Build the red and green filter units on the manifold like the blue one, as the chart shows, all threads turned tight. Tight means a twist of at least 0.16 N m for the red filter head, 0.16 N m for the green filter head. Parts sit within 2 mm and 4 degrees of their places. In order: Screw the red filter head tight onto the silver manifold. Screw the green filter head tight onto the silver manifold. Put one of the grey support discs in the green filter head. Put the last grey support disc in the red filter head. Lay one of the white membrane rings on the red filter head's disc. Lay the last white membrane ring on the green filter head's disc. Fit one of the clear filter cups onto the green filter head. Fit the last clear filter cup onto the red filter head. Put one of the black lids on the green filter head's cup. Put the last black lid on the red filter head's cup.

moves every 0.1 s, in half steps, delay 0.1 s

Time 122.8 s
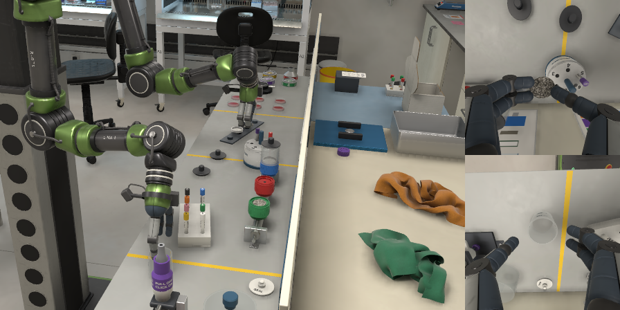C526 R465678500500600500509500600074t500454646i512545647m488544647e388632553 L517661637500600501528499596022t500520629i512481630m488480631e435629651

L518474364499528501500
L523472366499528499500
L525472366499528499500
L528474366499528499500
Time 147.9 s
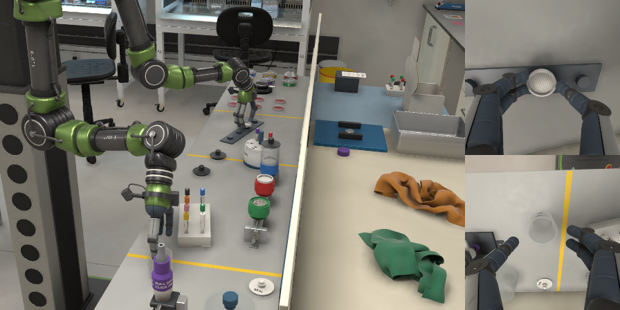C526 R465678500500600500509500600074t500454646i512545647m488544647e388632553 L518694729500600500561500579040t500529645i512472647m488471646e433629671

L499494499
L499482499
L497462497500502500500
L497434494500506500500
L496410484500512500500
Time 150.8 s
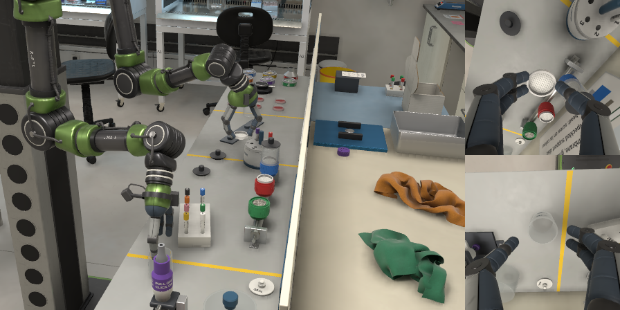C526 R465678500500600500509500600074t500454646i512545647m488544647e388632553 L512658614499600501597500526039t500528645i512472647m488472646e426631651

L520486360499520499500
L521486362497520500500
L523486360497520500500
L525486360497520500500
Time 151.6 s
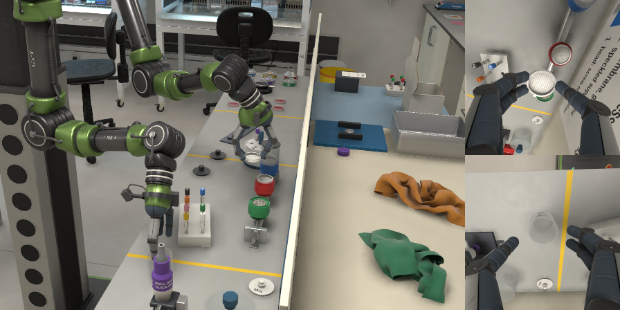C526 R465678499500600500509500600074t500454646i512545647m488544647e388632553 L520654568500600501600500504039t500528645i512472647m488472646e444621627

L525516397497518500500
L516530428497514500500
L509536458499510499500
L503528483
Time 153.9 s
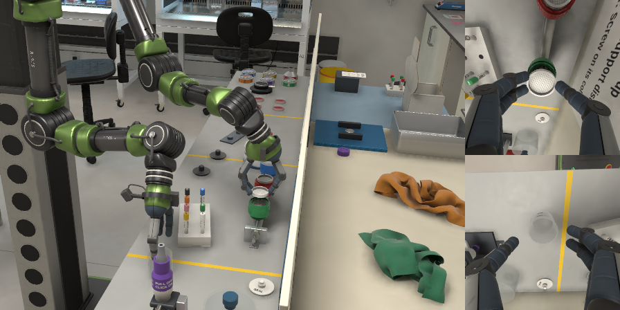C526 R465678499500600500509500600074t500454646i512545647m488544647e388632553 L524670549500600500600500491039t500528645i512472647m488472646e450613616

L497528503t500496499i500503499m500504499
L497516503t500499500i500501500m500501500
Lt500501500i500499500m500499500
Lt500502500i500498500m500498500
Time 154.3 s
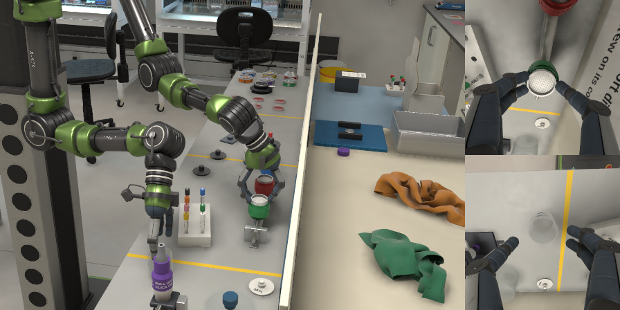C526 R465678499500600500509500600074t500454646i512545647m488544647e388632553 L524675549500600500600500491040t500529646i512472647m488471647e450613616

Lt500503500i500496500m500496500
Lt500504500i500496500m500496500
Lm500498500
Lm500499500
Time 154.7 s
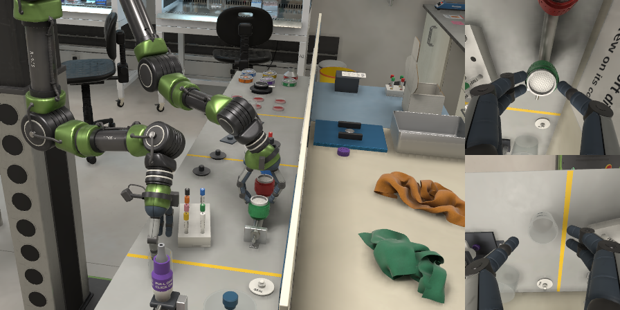C526 R465678499500600500509500600074t500454646i512545647m488544647e388632553 L524675549500600500600500491047t500532646i512468647m488468647e450613616

hold
Lt500501500
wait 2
R499508501t500501500i500499500m500499500
R497520503t500505500i500496500m500497500
R497540503497500500500t500501500i500499500m500499500
R497552503t500505500i500496500m500496500
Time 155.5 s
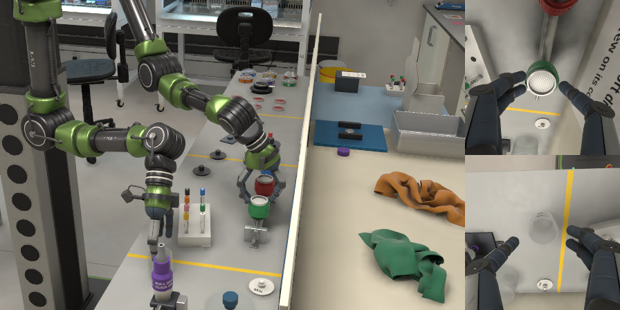C526 R465680499500600500509500600071t500455646i512544647m488543647e388632553 L524675549500600500600500491049t500534646i512467647m488467647e450613616

R499550501t500500499i500499500m500500499
R499540501t500504500i500497500m500497500
R499524501t500499500i500501500m500501500
Ri500501500
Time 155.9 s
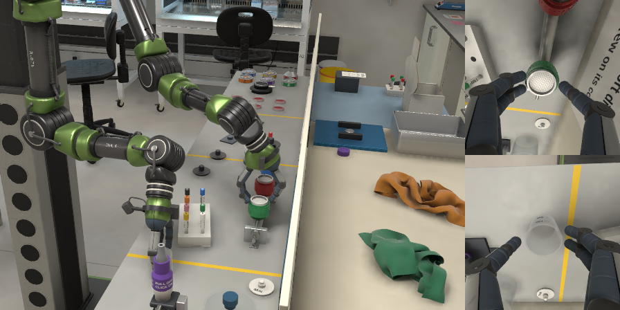C526 R464687499500600499509501600066t500458645i512541647m488541647e388631554 L524675549500600500600500491049t500534646i512467647m488467647e450613616

Ri500501500m500501500
hold
hold
Rt500509500i500492500m500492500
Rt500512500i500488500m500488500
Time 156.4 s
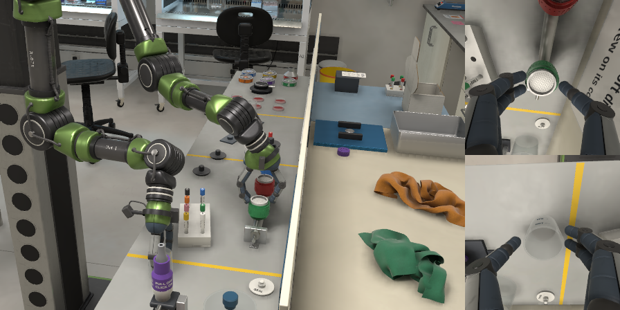C526 R464689499500600499509501600067t500458646i512541647m488542647e388631554 L524675549500600500600500491049t500534646i512467647m488467647e450613616

Rt500512500i500488500m500488500
hold
Rt500509498i500495499m500495499
Rt500518495i500488497m500488497
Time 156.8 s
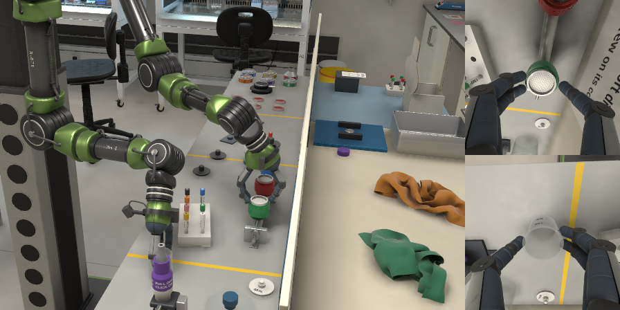C526 R464689499500600499509501600052t500465646i512534647m488534647e388631554 L524675549500600500600500491049t500534646i512467647m488467647e450613616

Rt500525492i500482495m500482495
hold
R499492501t500524493i500479495m500479495 L499492501t500503500i500497500m500497500
R497482503 L499480501
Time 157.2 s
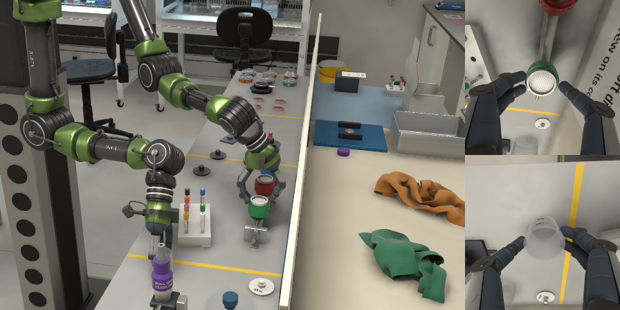C526 R464689499500600499509501600049t500468645i512534647m488534647e388631554 L524675549500600500600500491049t500534646i512467647m488467647e450613616

R500464503500498500500 L499458504500498500500t500505500i500494500m500495500
R504442504500496500500 L498430510500492500500m500496500
R521422507500490500500 L494406525500488500500t500506500i500494500m500494500
R544408510500486500500 L490392549500484500500t500504500
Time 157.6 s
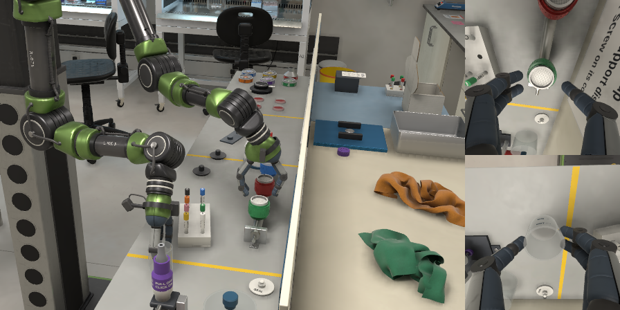C526 R465683499500600499508501600049t500468645i512534647m488534647e388631554 L524668549500600500600500493059t500539646i512462647m488462647e450613616

R571412518500482500500 L484396578500482500500t500506500i500495500m500494500
R596426524501482499500 L479416604501480501500t500504500i500496500
R613444532501482499500 L475444626501480501500t500503500
R620458539500482500500 L475470640501480501500i500498500m500498500
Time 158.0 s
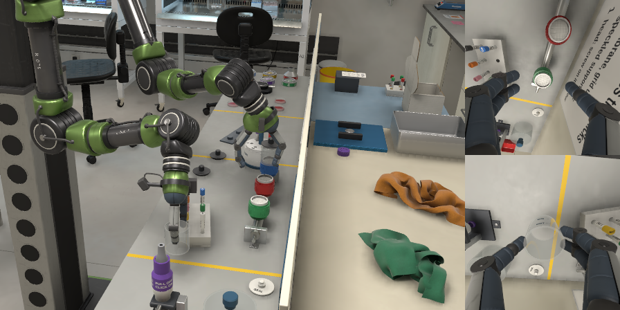C526 R477670502500600499499501600049t500468645i512534647m488534647e395632550 L522652561500600500600500503071t500545646i512457647m488456647e448617621

R618464552500482500500 L472488645501482501500
R612466563500482500500 L472500648501480501500
R605466576501482499500 L474506648501480501500
R600468584501480499500 L474508648500480500500
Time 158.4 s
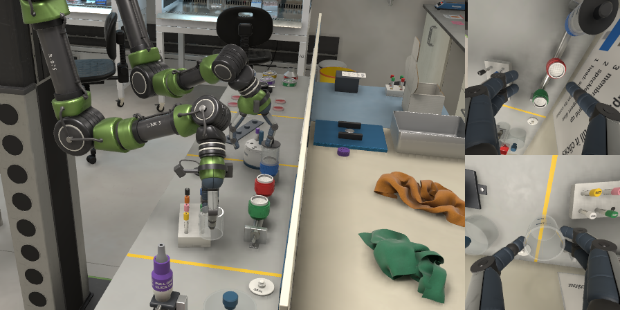C526 R496664510500600499489501599049t500468645i512534647m488534647e410631546 L518650584500600500599500514073t500546646i512455647m488455647e441624634

R592468594501480499500 L477508648500480500500
R585468601501480499500 L479508647500482500500
R577468607501482499500 L482508647501480501500
R570470611500482500500 L484508647501480501500
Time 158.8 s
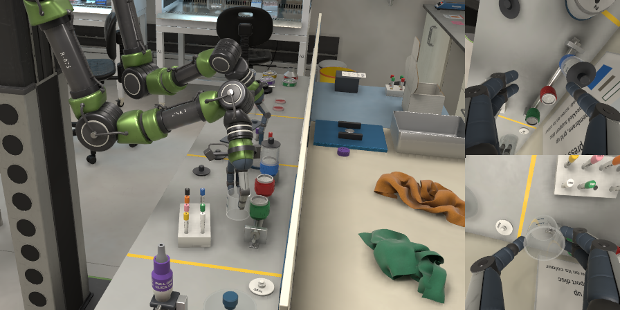C526 R511659525500600500478500597049t500468645i512534647m488534647e423628548 L515652608500600499597500525073t500546646i512455647m488455647e432629646

R561472608500484500500 L484508647503480500500
R553474600500484500500 L487508647503480500500
R539478582501488499500 L487508647503482500500
R526484561501490499500 L490508647501480499500
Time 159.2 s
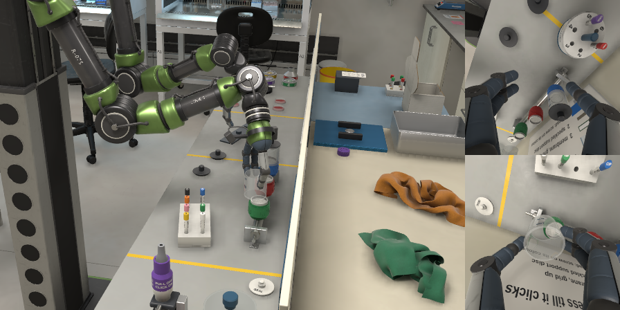C526 R522655542500600499469500595049t500468645i512534647m488534647e432624552 L513653632499600499593501536073t500546646i512455647m488455647e424631655

R514490537 L491508646501480499500
R507494518 L494506646501480499500
L496508644501482501500
L497508646501482501500
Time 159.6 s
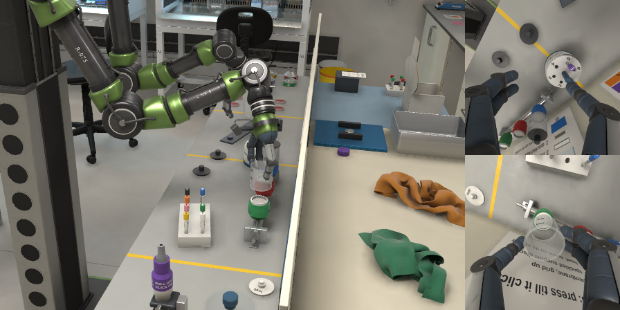C526 R524654548500600500466500594049t500468645i512534647m488534647e436623555 L512654656500600499589501546073t500546646i512455647m488455647e418632658

L499508647503480500500
L501508647501480499500
L503508646501480499500
L504508647501480499500
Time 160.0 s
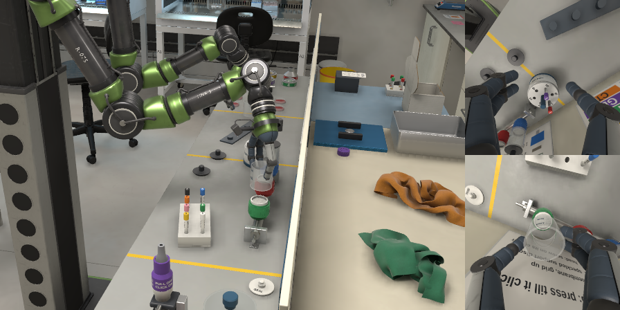C526 R525654549500600500466500594049t500468645i512534647m488534647e436622555 L512656680499600499584501555073t500546646i512455647m488455647e418632659

L507506647503480500500
L508506646503480500500
L511506646503480500500
L513506644501480499500
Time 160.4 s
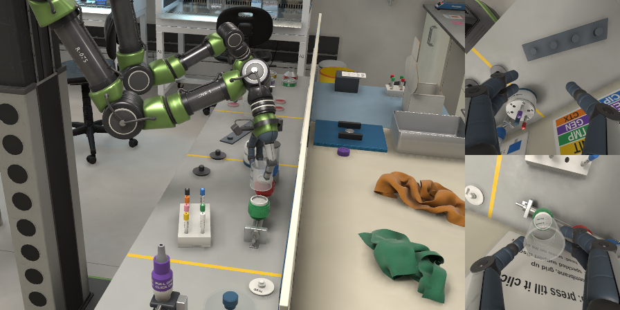C526 R524654549500600500466500594049t500468645i512534647m488534647e436622555 L514658704499600499577501564073t500546646i512455647m488455647e424631663

L513506644501482499500
L514506646501482499500
L515506644503480500500
L518506644503480500500
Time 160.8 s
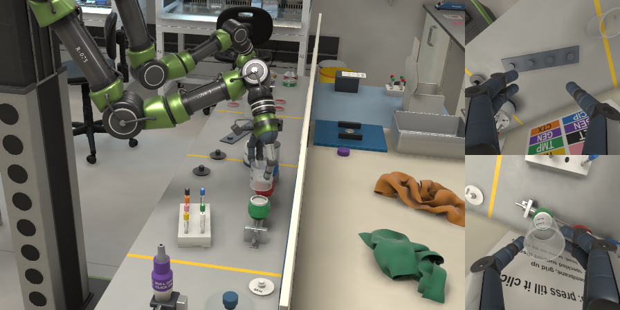C526 R525654549500600500466500594049t500468645i512534647m488534647e436622555 L517659727500600499570501572073t500546646i512455647m488455647e433629671

L520508643503480500500
L520510643501480499500
L520522637501480499500
L520542629501480499500
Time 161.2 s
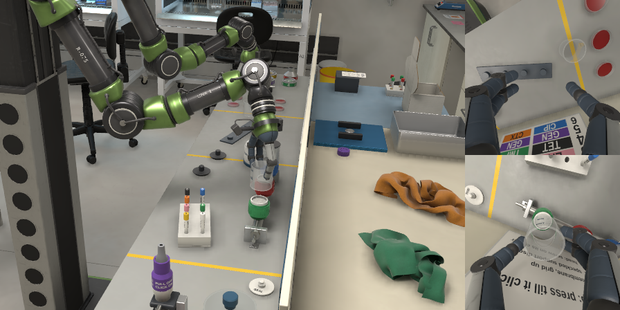C526 R525654549500600500466500594049t500468645i512534647m488534647e436622555 L520661751499600499561501579073t500546646i512455647m488455647e443624682

L516564608501482499500
L512582578501484499500
L504580547503486500500
L501566521503490500500
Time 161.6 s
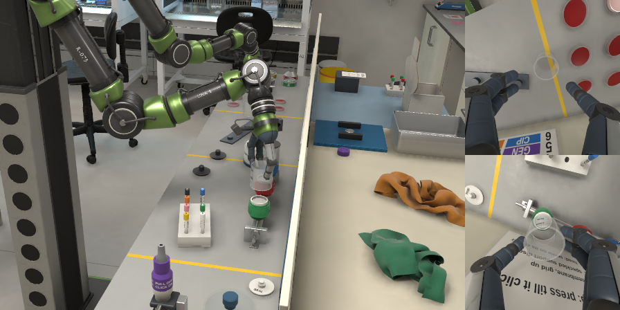C526 R525654549500600500466500594049t500468645i512534647m488534647e436622555 L523672769500600499553501585073t500546646i512455647m488455647e450617694

L500544506
hold
hold
hold
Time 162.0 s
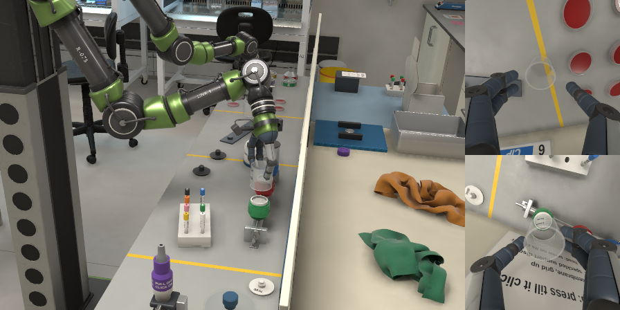C526 R525654549500600500466500594049t500468645i512534647m488534647e436623555 L524679770499600500550500587073t500546646i512455647m488455647e452615696

hold
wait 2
R497498497 L496498496
R497498494 L497498494
hold
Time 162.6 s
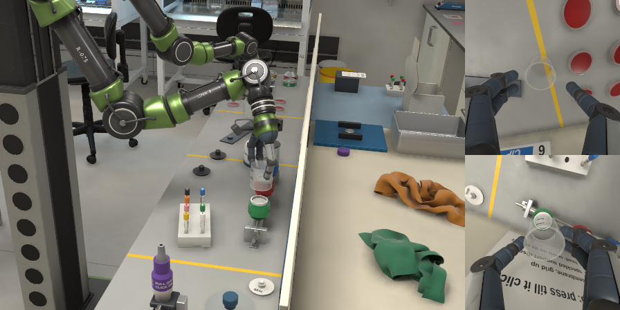C526 R525654549500600500466500594049t500468645i512534647m488534647e436623555 L523679770499600500550500587073t500546646i512455647m488455647e452615696

L499496496
hold
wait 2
R496510499
R496522499
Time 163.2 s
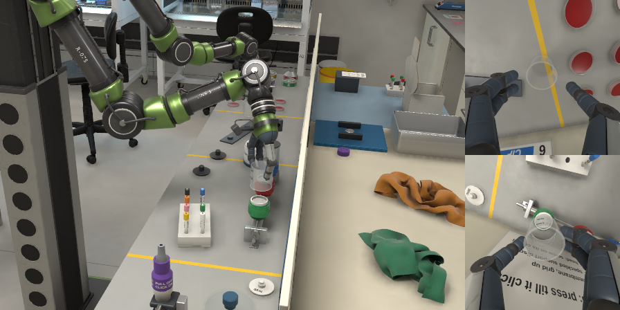C526 R524654548500600500466500594049t500468645i512534647m488534647e436623555 L524679770499600500550500587073t500546646i512455647m488455647e452616695

R493542499
R494554497
R496552499
R497544497
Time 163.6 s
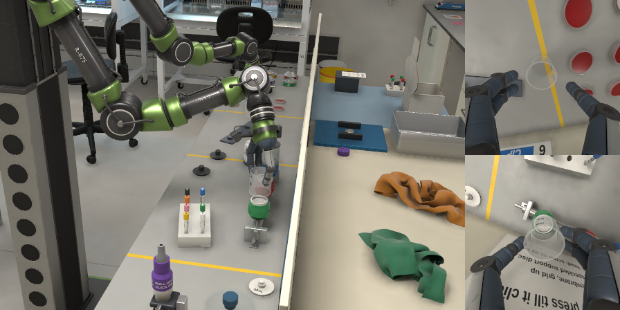C526 R524659548500600500466500594049t500468645i512534647m488534647e434623555 L524679770499600500550500587073t500546646i512455647m488455647e452616695

R499534499
R496528499
R497524500
R497524500
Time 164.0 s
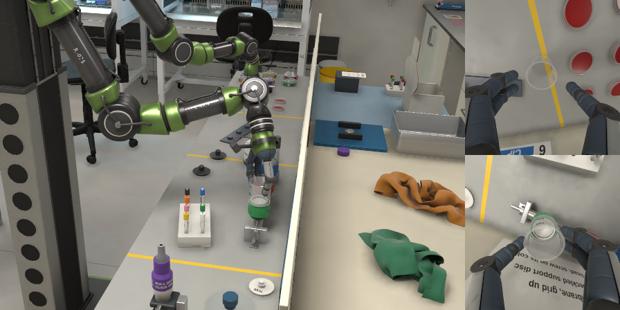C526 R524666548500600500466500594049t500468645i512534647m488534647e433624554 L524679770499600500550500587073t500546646i512455647m488455647e452616695

R496530499
R496534499
hold
hold
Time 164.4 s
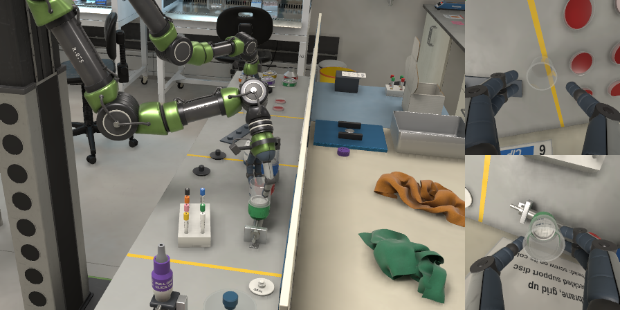C526 R524667548501600500466500594049t500468645i512534646m488533646e433624554 L523679770500600500550500587073t500546646i512455647m488455647e452615695

hold
R496520496t500519496i500485498m500485498 L501508496t500497500i500503500m500503500
R494510497t500506499i500495500m500495500 L501520496t500494500i500505500m500505500
R496502499t500499500i500501500m500501500 L501538496t500498500i500503500m500503500
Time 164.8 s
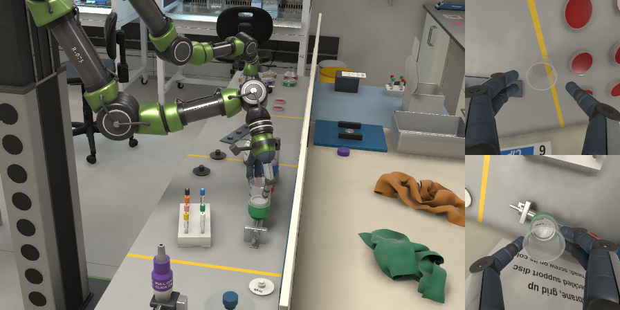C526 R524667548501600500466500594049t500468645i512534646m488534646e433624554 L523680770500600500550500587070t500544646i512457647m488456647e452615695

R496496499 L500550497t500492499i500506499m500506499
Rt500498500i500501500m500501500 L499548499t500501500i500499500m500499500
R496490499t500497500i500502500m500502500 L496538499i500499500m500499500
Rt500493500i500505500m500505500 L494520500
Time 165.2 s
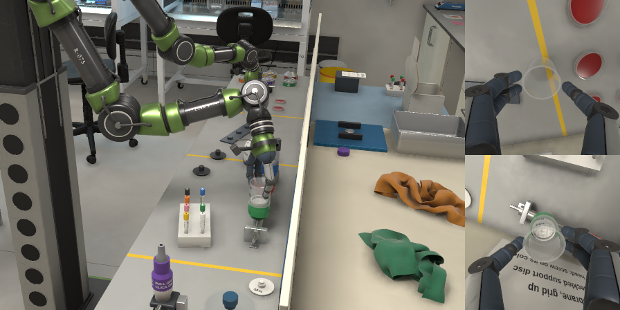C526 R524667548500600500466500594054t500465645i512536646m488536646e433624554 L524688770499600500550500587063t500540645i512460646m488460646e453615696

Ri500506500m500505500 Li500499500
Rt500496501i500503501
Rt500498501
hold
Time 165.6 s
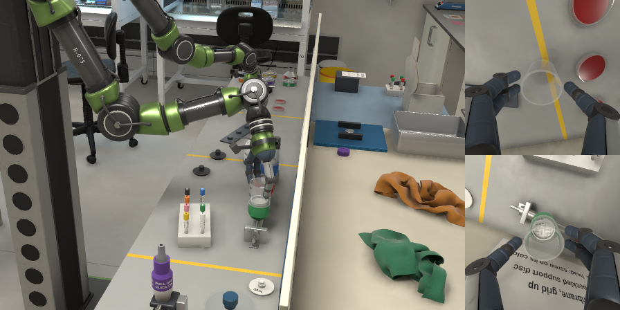C526 R524666548500600500466500594065t500459645i512541646m488541646e433624554 L523690770499600500550500587066t500543646i512459646m488459646e453614696

L499498499
Lt500492500i500508500m500508500
Lt500488500i500512500m500512500
Lt500488500i500512500m500512500
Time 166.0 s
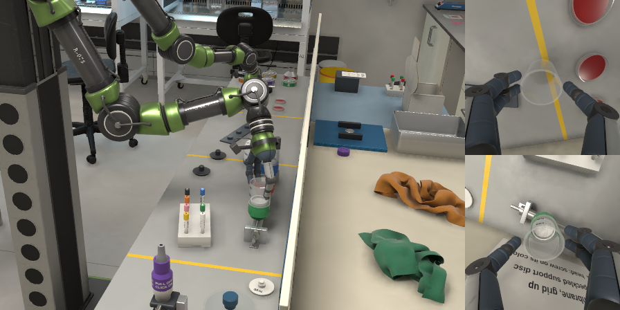C526 R524666548500600500466500594066t500458646i512541647m488541646e433624555 L524690770499600500550500587059t500539646i512462647m488463646e453614696

Lt500495500i500503500m500503500
Lt500491498i500505499m500504499
Lt500482495i500513497m500512497
Lt500476492i500519495m500518495
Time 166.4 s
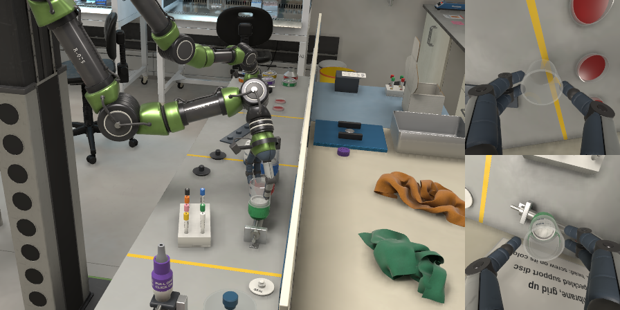C526 R524666548500600500466500594066t500458646i512541647m488541646e433624554 L524690770499600500550500587050t500534646i512466647m488466647e453614696

Lm500518496
R497494497 L497492497t500476493i500522495m500520496
R497484497 L497480497
R496468499500498500500t500503500i500498500m500498501 L499462487t500477493m500520495
